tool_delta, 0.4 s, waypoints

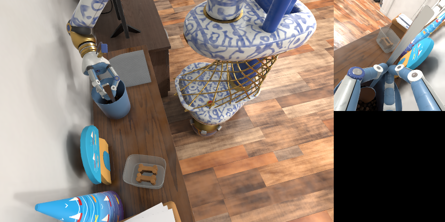R -209 483 353, 41 39 -82, -88 -4 -47, 0, tips 0 -12 145, 4 4 146, -6 4 146. Camera 633, -3 86 51, 100 4 0

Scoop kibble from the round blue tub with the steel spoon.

R496501501496487502537t500526482i468479466m533481467
